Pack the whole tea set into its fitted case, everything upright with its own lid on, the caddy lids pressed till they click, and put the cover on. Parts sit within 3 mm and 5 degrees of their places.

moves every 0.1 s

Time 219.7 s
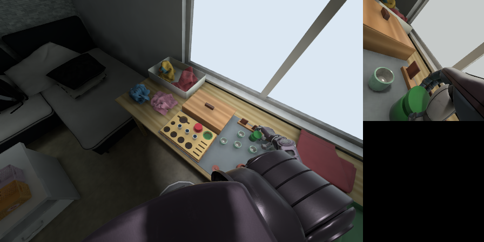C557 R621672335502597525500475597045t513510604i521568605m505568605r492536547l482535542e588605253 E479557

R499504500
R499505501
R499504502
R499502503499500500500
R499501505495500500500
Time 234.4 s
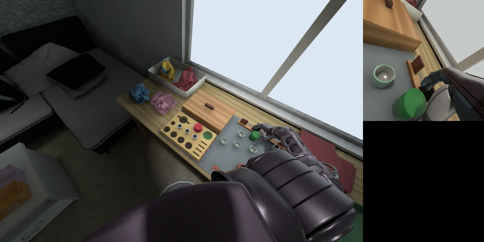C557 R621671337501600501500499600062t512502604i520577606m506577605r492534555l482532549e595597262 E479557

Rl500501501
hold
hold
Rt501501500
Rt519511501i500510497m500505501r500499503
Rt541532493i501524492m499518501r499501518l500499506
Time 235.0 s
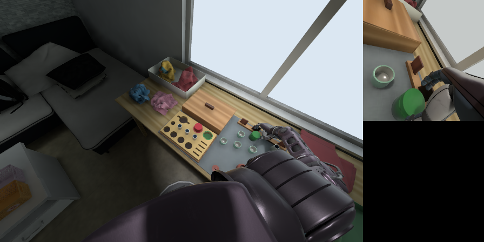C557 R621671337500600501500499600062t522507605i521582605m506579606r492533557l482533550e596596262 E479557

Rt547553478i501535483m499535494r496527542l496510528
Rt527566464i501531481m498540486r494572535l487542536
Rt497559463i501520485m499529485r494586508l483566517
Rt485537476i501509491m499514490l486560496
Rt489515490i500502498m500508492r500519490l494528491
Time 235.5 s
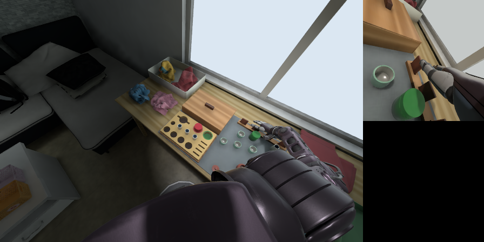C557 R621671337500600501500499600025t552584564i522618584m504623592r485618586l466596578e596596262 E479557

Rt496500501i496488511m499494504r501500500l500507495
Rt495488508i492462523m499459515r501476513l502490506
Rt488475511i493436522m500422499r504437505l508459509
Rt479465506i496439511m502425471r505422474l513438488
Rt473464496i500456500m502453458r505442460l512448470
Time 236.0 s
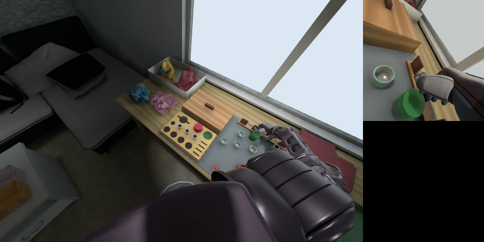C557 R621671337500600501500499600000t535558574i514553608m504543582r490543583l473545580e596596262 E479557

Ri500480496r502478462l510474465
Rt489486497i500496499
Rt495495498i500498499m500499497r500500493
Rt497497499i500497499l501500497
R499501500499501500500i500497499
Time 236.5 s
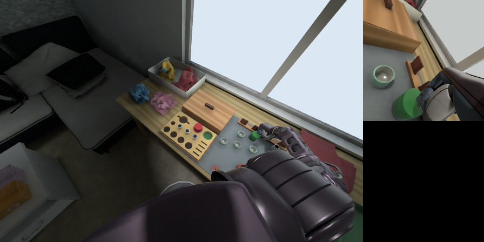C557 R621671337500600501500499600000t519538568i514541605m505537563r491534556l481532551e596596262 E479557

R499504500i500498500
R499505500
R498506500i500501500
R499507500i500501500
R499507500
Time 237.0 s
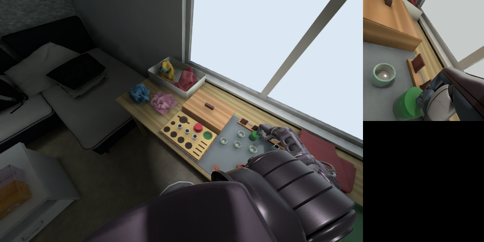C557 R622673338500600500501500600000t517536568i515537603m505536563r491534555l482532550e595597264 E479557

R498510499i500502501
R498511498i500502501
R498511497
R498511497
Ri499506502
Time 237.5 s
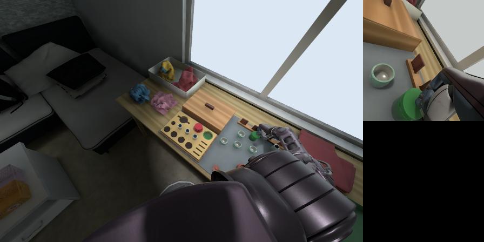C557 R623674339500600501501499600000t517536568i516534602m505536563r491534555l482532550e594598266 E479557

hold
Ri498508503
R498514496i498509503
R498519497498499500500
R498520496i498510503
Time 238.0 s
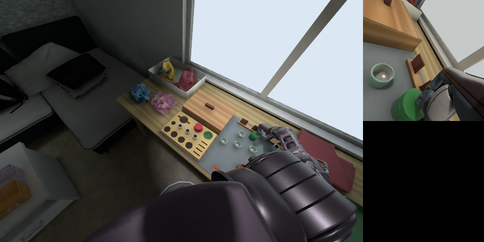C557 R623674340500600501501499600000t517536568i516532601m505536563r491534555l482532550e594599269 E479557

Ri497513504
Ri497514505
Ri497515505
Ri496517505
R498516493
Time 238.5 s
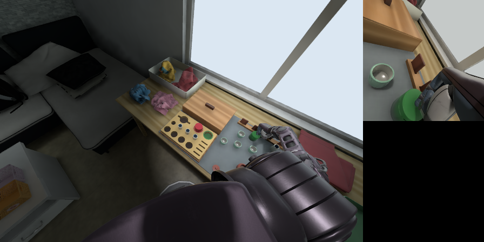C557 R624674340500600500501500600000t517536568i516532601m505536563r491534555l482532550e594599270 E479557

R498506491498499500500i496519506
R498496491498499500500i496520506
R498490494i496518504
R499487498i497516503
Ri499500500
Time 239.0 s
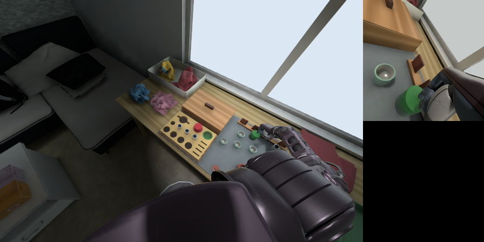C557 R622670336500600498500502600000t517537568i513551607m505536563r491534555l482532550e596595262 E479557

R497494499i501494499
hold
Ri501493498
Ri501494498
hold
Ri500499500
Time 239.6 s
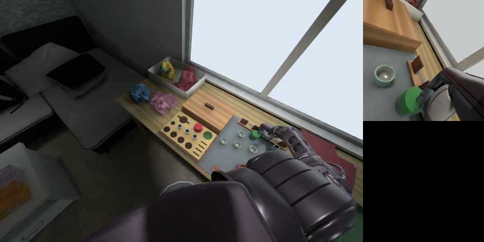C557 R622670336500600499500501600000t517537568i514541604m505536563r491534555l482532550e597595261 E479557

Rt500500509i499509503m500500505
Rt498490528i500525504m499505521
Rt496468536i502538501m499525538
Rt496457527i505538498m499544536
Rt497463510i505524497m500546521
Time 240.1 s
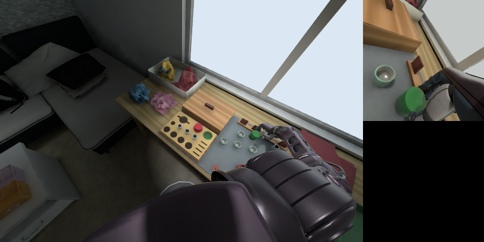C557 R622670336500600499500501600056t513504606i517579607m503566604r491534555l482532550e597595261 E479557

Rt499478499i504515497m502532506
Rm502516500
Rt500496499
hold
Rt500509501i501492500m500492500
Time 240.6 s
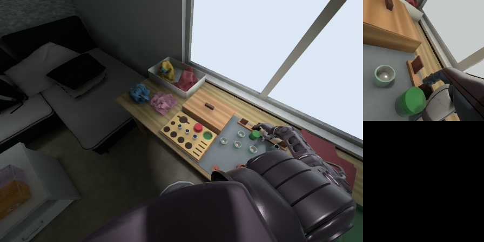C557 R622670336500600499500501600081t513490603i519587605m505590605r491534555l482532550e597595261 E479557

Rt500505501i500496501m500498500
Rt500502501i501500500
Rt500505500i500497500m500496500
Rt500505500i500497500m500496500
Rm500496500
Rt500502500i500498500m500495500
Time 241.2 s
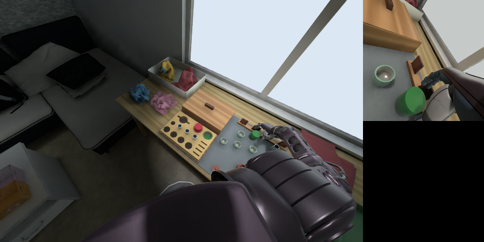C557 R622670336500600499500501600069t513500605i520580606m505582605r491534555l482532550e597595261 E479557

hold
Rt500509500i500498500
Rt499500500i500502500m500499500
Rt500506500i500499500m500496500
Rt500496500m500499500
R498500500
R499502502
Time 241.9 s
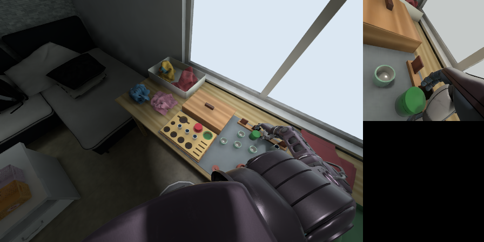C557 R622670336500600499500501600062t513503605i520578606m505577605r491534555l482532550e597595261 E479557

R499503503m500501500
R499503504
R498504504501500500500
R499504504
R499504503
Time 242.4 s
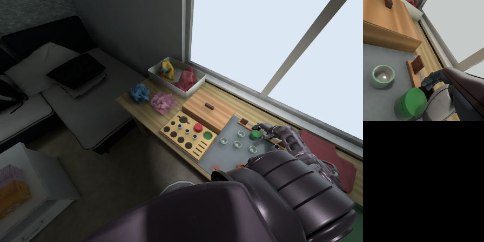C557 R622672338500600500500500600064t513501605i520577606m505577605r491534555l482532550e595597264 E479557

R499505501
R498505500
R499505500
R499505500
R499506500
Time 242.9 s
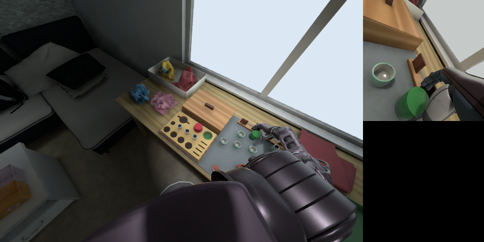C557 R622675339500600500500500600064t513501605i520577606m505577605r491534555l482532550e593598267 E479557

R498505500
R498503500
hold
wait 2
Rt500503500i500498500m500495500
hold
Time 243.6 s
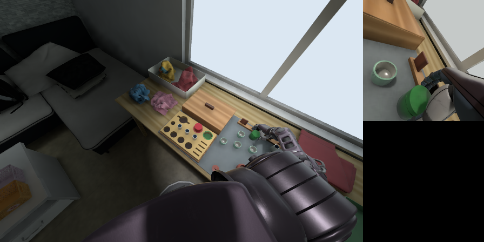C557 R622677338500600499500501600063t513502605i520577606m505577606r491534555l482532550e592599268 E479557

Rm500495500
Rt500503500i500498500m500495500
Rt500503500m500495500
Rm500495500
Rt500503500i500498500m500495500
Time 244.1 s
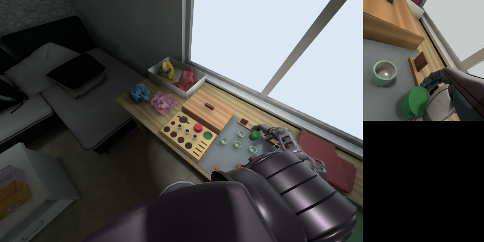C557 R622677339500600499500501600053t513506605i520574606m505568606r491534555l482532550e592599268 E479557

Rt500503500m500495500
Rt500498500m500499500
Ri500498500
Ri500498499
Ri500498499
Rt500499500i500497500
Ri500495500
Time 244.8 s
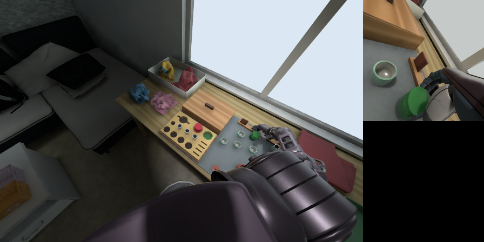C557 R622677339500600499500501600052t513504605i520570605m505567606r491534555l482532550e592599268 E479557

Ri500495500
Rt500499500i500495500
Ri500495500
Rt500499500i500495500
Rt500501500i500499500m500498499
Rt500510500i500497500m500495499r500500499l501501499
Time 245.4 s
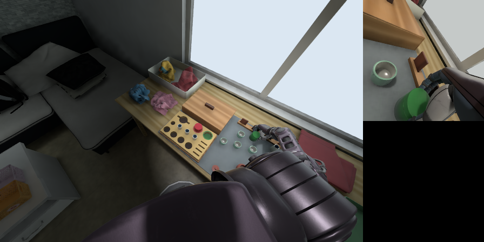C557 R622677339500600499500501600050t512502605i520563605m505566605r491534555l482532550e592599268 E479557

Rt501518499i500495499m500492498r500500497l501500498
Rt501519499i499492498m500492498
R499496500t501519498i499489498m500490498l501500498
R499491499501500499500i499488498r500500498l501500498
R496483499i499489498r500500498
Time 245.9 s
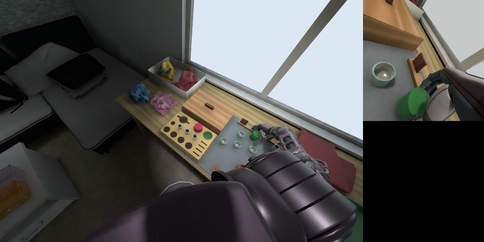C557 R622675338500600500500500600045t513505605i520563605m505563605r492534552l483533547e593599267 E479557

R488474499r500500498l500500498
R476469499
R460471499r500500498l500500498
R448477499
R441482498502500501500
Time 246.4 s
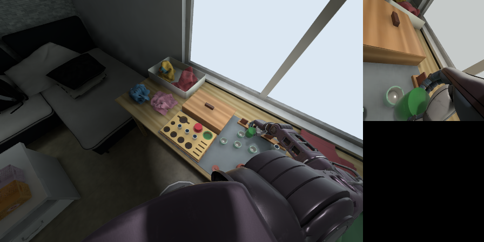C557 R605662338501600500499500600045t513505605i520563605m505563605r492533549l482533545e600590256 E479557

R440485498504500501500t501520498r500501498l500501499
R440486497506500501500
R441486498506500500500
R441486498505501500500
R442488498505501500500
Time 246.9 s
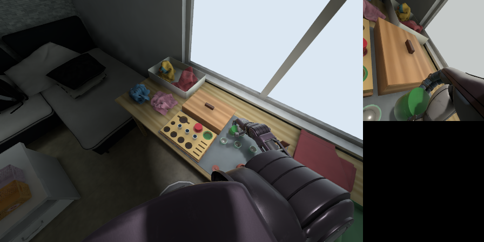C557 R577655338501600509500491600045t513505605i520563605m505563605r492534548l482534544e591602246 E479557

R441491498505500500500
R442497497505500500500
R442504497505500501500
R446513498505500501500
R456521498505500500500
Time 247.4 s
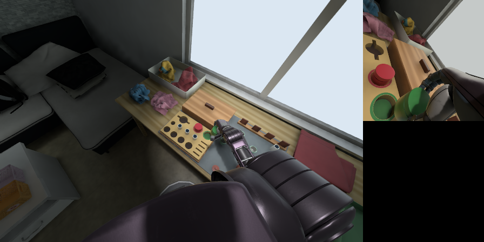C557 R550657337501598518501482598045t513505605i520563605m505563605r492534548l482534544e572616242 E479557

R468525498504500500500
R483522498
R493515499501499500500
hold
R500502500
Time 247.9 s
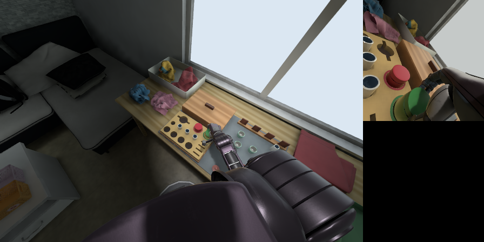C557 R543665336501598521500479598045t513505605i520563605m505563605r492534548l482534544e563621240 E479557

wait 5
R500500500
hold
hold
hold
R499500501
R499501503501500499500t502519498m500491497r500501499l500501499
R499502505
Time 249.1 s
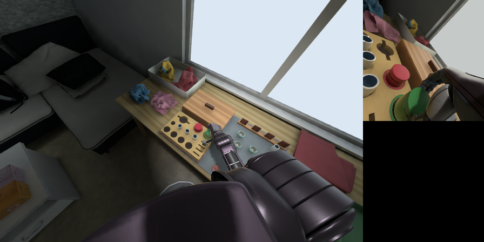C557 R544665337501598521500479598045t513505604i520563605m505563605r492534548l482534544e563621241 E479557

R499503505
R499504503
R499504501
R499505500
R499505499
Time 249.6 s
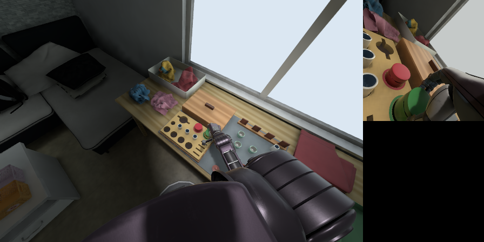C557 R544667338501598522500478598045t514505604i520563605m505563605r492535547l482535543e562621242 E479557

R499503499498501499500
R499502500495500499500
R499502503491500500500
R500503505489500500500
R499504506489500500500
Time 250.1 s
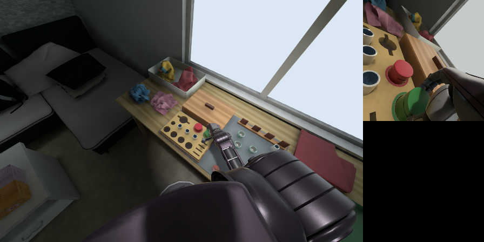C557 R544669339502599512500488599045t514505604i520563605m505563605r492535547l482535543e563621247 E479557

R499505505491500500500
R499505504494500500500t500520498r499501500
R499504503496500500500
R499505502
R499506500
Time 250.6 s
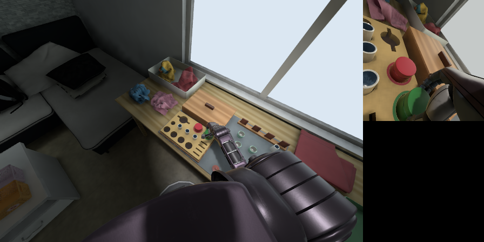C557 R544672340502600501500499600045t514505604i520563605m505563605r491536547l482535543e564621252 E479557

R499506500
R499505500
R499503500
hold
R499500500
hold
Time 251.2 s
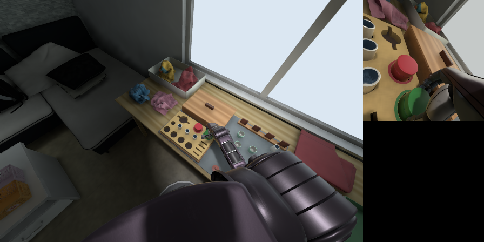C557 R544673340501600501500499600045t513505604i520562605m505563605r491536547l482535543e563621253 E479557

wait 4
Rt500511500i499495499m500495499
Rt500501500i500499500m500499500
Rt500498500i500502500m500502500
Rt500496500i500504500m500504500
Rt500492500i500514500m500513500r500500501l500500501
Rl500499503
Rt499500500i500509500r500498505
Rt500505500r500499503l501499505
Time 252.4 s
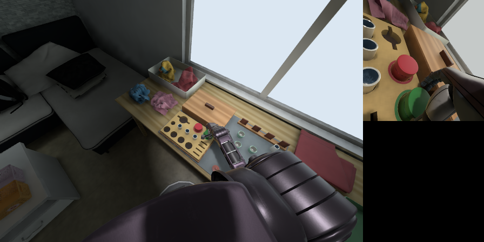C557 R544673340502600501500499600067t513496604i520577605m505576605r491535549l481534545e563621253 E479557

Rr501498504l501500503
Rt500503500r501498503
Rr500499503l500500501
Rr500500502l500500501
R500496500499500500500l500500501
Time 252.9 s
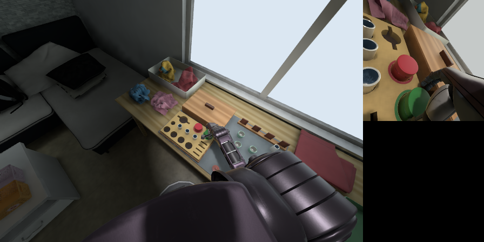C557 R544673340501600501500499600063t513502604i520577605m505576605r492533554l482534549e563621253 E479557

R500490500r500501501l500500501
R503485499499500501500
R510483495499501501500
R522485491499503501500
R537490486500504500500
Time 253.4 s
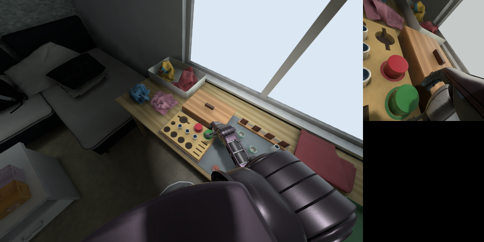C557 R550666338500600500503500600063t513502604i520577605m505576605r492534555l482534549e568619251 E479557

R548496482500505500500
R554502480500506500500
R555506480500507500500
R554510480500506499500
R551513481500506499500
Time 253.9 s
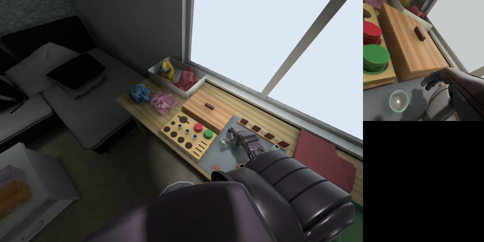C557 R577669328500600500513500599063t513502604i520577605m505577605r492534555l482534549e580611241 E479557

R547515482500505499500
R537516486500504500500
R522516492500503500500
R508512497
R501507499
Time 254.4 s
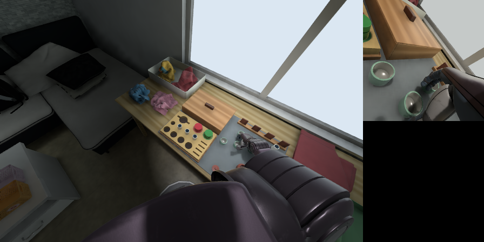C557 R590676323500600500518500598063t513502604i520577605m505577605r492534555l482534549e584607238 E479557

R499502500
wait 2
R498501500
R498503500
R498505500
R498505500
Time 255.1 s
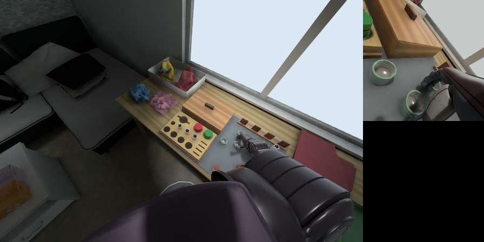C557 R590677323500600500518500598063t513502604i520577605m505577605r492534555l482534549e583608238 E479557

R499506500
R499506500
R499506500
R499506500
hold
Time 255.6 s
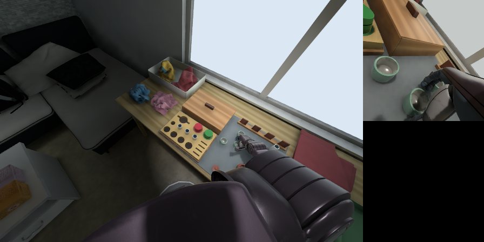C557 R590680323500600500518500598063t513502604i520577605m505577605r492534555l482534549e582609239 E479557

hold
hold
Rt500505500i500495500m500495500l501499501
hold
Rt500505500m500495500
Rt500505500i500495500m500495500
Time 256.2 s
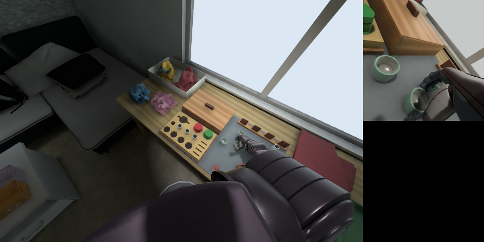C557 R590681323500600500518500598054t513506604i520572605m505572605r492534555l482533550e582609239 E479557

Rt500505500i500495500m500495500
Ri500495500m500495500
Rt500504500i500495500m500495500
Rt500504500i500495500m500495500
Rt500504500i500495500m500495500
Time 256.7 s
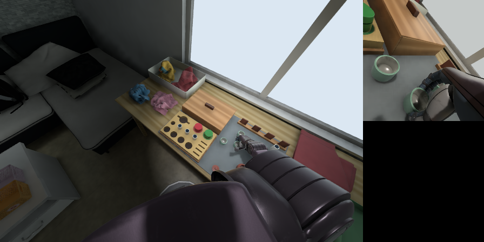C557 R590681323500600500518500598041t513512604i520565605m505565605r492534555l482533550e582609239 E479557

Rt500504500i500495500m500495500
Rt500503500i500499500m500499500
Rt500509499i499497499m500498499r500500499l500500498
Rt501515498i499495499m500495499r500500497
Rt501516497i499493499m500494498
R499498500t501516497i499491499m500492498l501500498
R499493500m500491497r500500498
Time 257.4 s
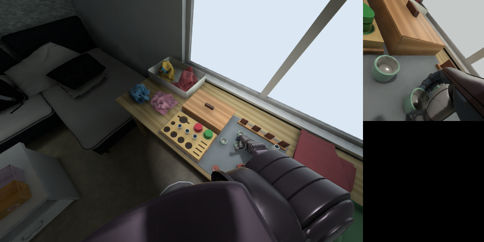C557 R590680323500600500518500598036t513515604i520563605m505563605r492534552l482533548e582609239 E479557

R495485500500499500500r500500498l501500498
R486477500500497500500i499491498m500491498r500500498l500500498
R473472499500495500500
R460473499500493500500m500492498r500500498l500500498
R451478498500491500500
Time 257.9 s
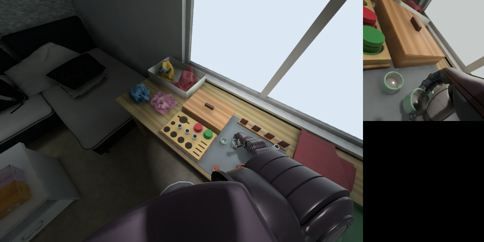C557 R580670323500600500512500599036t513514604i520562605m505562605r492534550l482533545e582608235 E479557

R445485499500489500500
R443490499500489500500r500501498l500501499
R443493499500489500500
R442494498500489500500
R443494498500489500500
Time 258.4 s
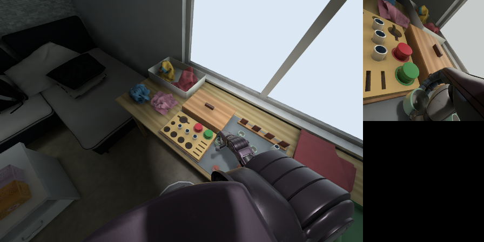C557 R553665322501600500494500600036t513514604i520562605m505562605r492534548l482534544e575613235 E479557

R442493499500489500500
R443493499499489500500t501516497r499501499l500501499
R443494499499489501500
R443497498500489501500
R446503498500490500500
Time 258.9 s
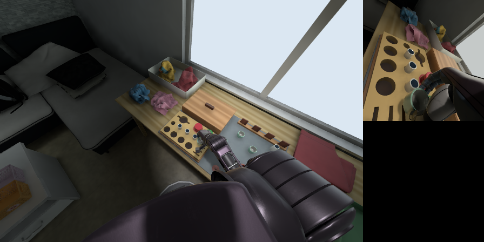C557 R525662321500600500475500597036t513514604i520562605m505562605r491535547l482535543e564620241 E479557

R456512499500492500500
R468518499500494500500
R483519499
R494514500500498501500
R499507500
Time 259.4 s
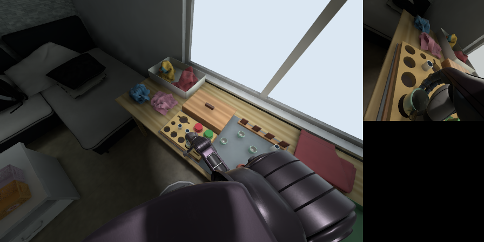C557 R512669321501600500466500594036t513514604i520562605m505562605r491535547l482535543e556623243 E479557

R500502500500500500500
hold
hold
R499500500
R499501500
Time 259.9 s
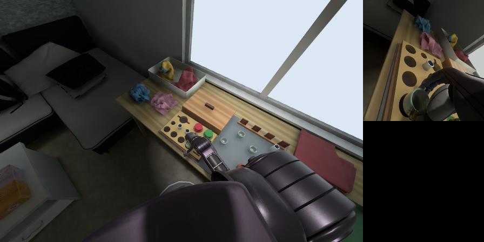C557 R512670321500600500466500594036t513514604i520562605m505562605r491535547l482535543e556623243 E479557

R498503501
R498504501
R498505501
R499505500
R499505500
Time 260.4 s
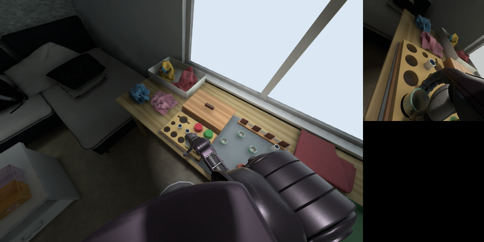C557 R512672322500600500466500594036t513514604i520562605m505562605r491535547l482535543e556623244 E479557

R499506500
R499506500
R499506500
R499505500
R499505500
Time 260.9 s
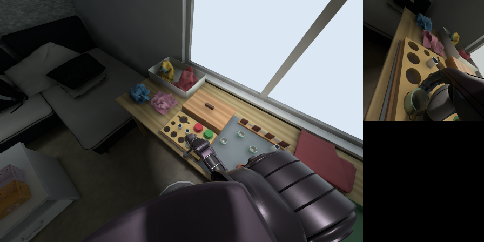C557 R512675322500600500466500594036t513514604i520562605m505562605r491535547l482535543e555623244 E479557

R499505500
R499506500
R499506500
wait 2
Rt501514498i500494499m499493498r500501500
Rt501506500i500497500m500497500
Rt500499500i500501500m500501500r500499500
Rt500497500i500503500m501503500r500499500
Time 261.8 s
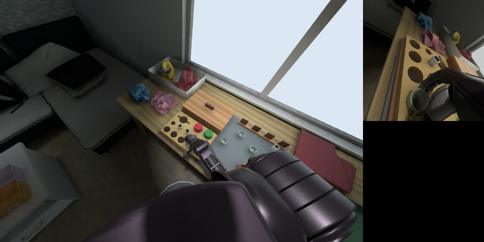C557 R511677322500600500466500594039t513512605i520563605m505563605r491535547l482535543e555624244 E479557

Rt500496500i500505500m500505500
Rt500490500i499512500m500512500r500500503l500500502
Rt500492500i499510500m500510500r500499503l500499503
Rt500495500i500506500r500499506l500498505
Rm500502500
